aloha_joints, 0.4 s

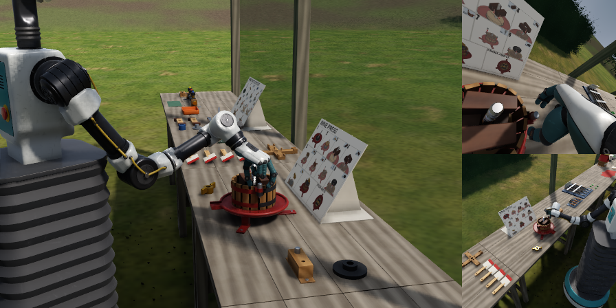R joints 30 0 80 -35 -87 55, 556 -326 153, 3 -6 -100, 50 -86 7, 49, tips 15 15 124, 23 79 125, 6 79 125, -10 40 64, -21 39 59. Torso joints 438. Base. Camera -483 -1423 684, 62 74 -28, 76 -65 -1
[0.515, -0.005, 1.395, -0.608, -1.512, 0.956, 0.51, 0.015, 0.015, 0.124, 0.023, 0.079, 0.125, 0.006, 0.079, 0.125, -0.010, 0.040, 0.064, -0.021, 0.039, 0.059, 0.438, 0.000, 0.000, 0.000]

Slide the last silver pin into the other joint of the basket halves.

[0.534, 0.001, 1.426, -0.601, -1.553, 0.926, 0.51, 0.015, 0.015, 0.124, 0.023, 0.079, 0.125, 0.006, 0.079, 0.125, -0.009, 0.040, 0.066, -0.021, 0.039, 0.060, 0.438, 0.000, 0.000, 0.000]
